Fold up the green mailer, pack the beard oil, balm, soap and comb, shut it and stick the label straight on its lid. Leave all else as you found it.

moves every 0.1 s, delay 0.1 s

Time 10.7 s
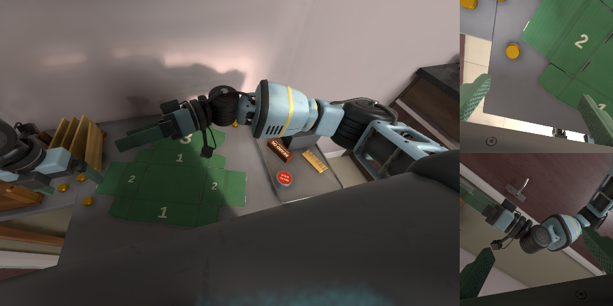C556 R447566304410494458535432435110e572572315 L397609294501600500597499525110e372508239 E486556

R494490545448520497500e504520491
R494499541453518495500e501512494
R494509535455516493500e500510495
R496516529455514492500e498508496
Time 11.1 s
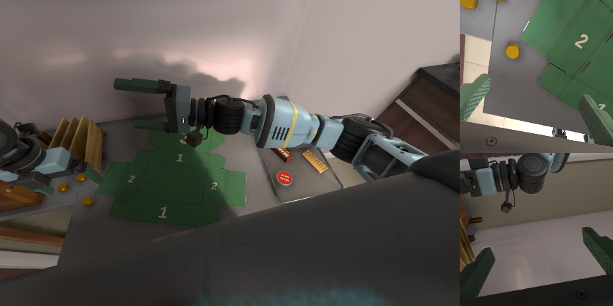C556 R444564324402483501517402503110e574582311 L397609294501600500597499525110e372508239 E486556

R496522519456512491500e498505498
R495525508454510488500e496498502
R495525495456507487500e494492505
R497525485459506486500e493487507
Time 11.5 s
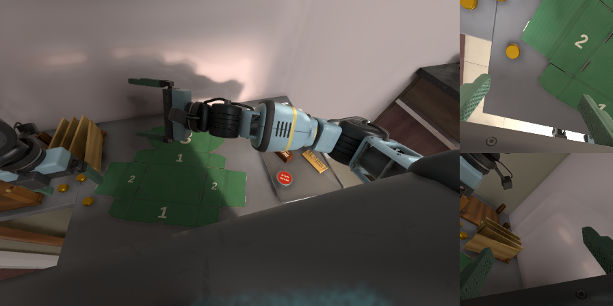C556 R443574328402506520508422562110e572581311 L397609294501600500597499525110e372508238 E486556

R501528479460507484500e493485508
R506530475463508482500e493484508
R511532472465509480500e493483508
R517531470469510479500e493484507
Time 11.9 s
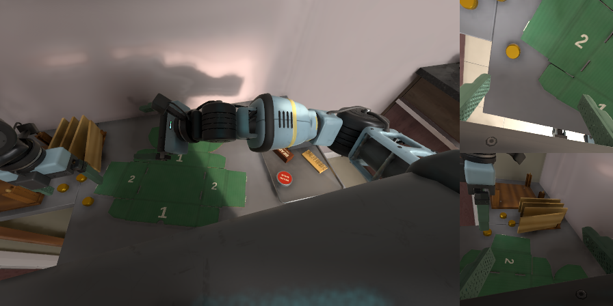C556 R445586318411542518504468595110e569575314 L397609294501600500597499525110e372508238 E486556

R522531469472510478500e493485506
R527528469475511477500e494484506
R531526470478511476500e494484505
R534523472482511477500e494486504
